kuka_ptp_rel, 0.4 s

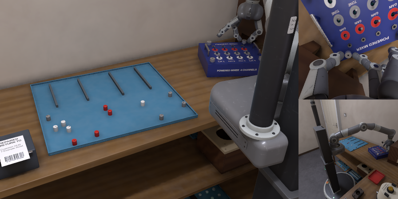R joints 24 67 -7 45 -13 80 -102, 733 -337 898, 2 3 -100, 66 75 4, 24, tips 0 -25 176, 30 117 163, 0 22 178, -30 117 164. Torso joints 786. Base. Camera -567 600 1549, 79 -28 -55, -33 -94 0

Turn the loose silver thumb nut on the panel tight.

PTP_REL {A1 1.67, A2 -0.63, A3 6.60, A4 -0.94, A5 -9.68, A6 2.14, A7 -40.32}
GRIP(12.6)
SET_thumb({thumb_x 0.0, thumb_y 5.9, thumb_z 0.1})
SET_index({index_x 0.0, index_y 5.4, index_z -4.8})
SET_middle({middle_x 0.0, middle_y -4.5, middle_z 0.1})
SET_ring({ring_x 0.0, ring_y 5.4, ring_z -4.8})
